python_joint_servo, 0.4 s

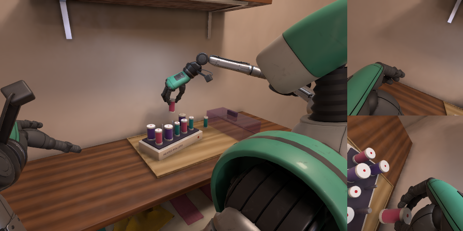R joints 118 34 -89 74 105 -59 -44, 672 -87 198, 40 -8 -91, 24 97 2, 20, tips 15 29 124, 24 63 125, 6 64 125, -10 41 57, -22 41 51. L joints 25 37 52 121 79 -88 41, 449 409 260, 49 -73 -48, -87 -43 -24, 96, tips 15 12 123, 21 -106 124, 4 -106 125, -13 -107 122, -28 -104 102. Torso joints 170. Base. Camera -8 452 452, 73 -59 -35, -63 -78 -1
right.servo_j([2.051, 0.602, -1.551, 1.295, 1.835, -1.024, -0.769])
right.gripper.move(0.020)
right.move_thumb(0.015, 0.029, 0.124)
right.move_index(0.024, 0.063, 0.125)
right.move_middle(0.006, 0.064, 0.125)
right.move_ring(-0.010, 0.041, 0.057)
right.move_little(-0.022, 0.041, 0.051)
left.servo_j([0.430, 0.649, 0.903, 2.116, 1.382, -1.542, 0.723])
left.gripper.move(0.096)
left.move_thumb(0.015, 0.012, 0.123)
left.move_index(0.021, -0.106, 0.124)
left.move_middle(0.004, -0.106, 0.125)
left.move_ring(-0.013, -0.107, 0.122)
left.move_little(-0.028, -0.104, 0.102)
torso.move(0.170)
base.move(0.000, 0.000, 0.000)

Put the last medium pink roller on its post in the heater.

right.servo_j([2.082, 0.620, -1.591, 1.354, 1.854, -1.008, -0.716])
right.gripper.move(0.005)
right.move_thumb(0.016, 0.041, 0.120)
right.move_index(0.023, 0.056, 0.123)
right.move_middle(0.006, 0.060, 0.123)
right.move_ring(-0.011, 0.042, 0.056)
right.move_little(-0.021, 0.042, 0.051)
left.servo_j([0.432, 0.652, 0.904, 2.118, 1.384, -1.543, 0.727])
torso.move(0.169)
